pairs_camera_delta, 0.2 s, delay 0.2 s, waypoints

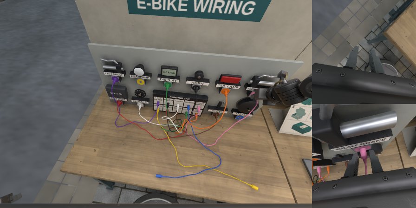R 499 -36 699, 14 3 99, 99 10 -14, 28. L -551 363 541, -17 25 95, 92 -31 24, 28. Base. Head 0 52. Camera 1593, 0 -62 -78

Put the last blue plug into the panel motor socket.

R: position x=+0 y=+17 z=-26 rotation rx=-0.2 ry=+0.2 rz=+0.3 | L: position x=+0 y=+0 z=+0 rotation rx=+0.6 ry=+0.4 rz=-0.4 | base forward=+0 left=+0 turn_left=+0.0 | head pan=+0.0 tilt=+0.1
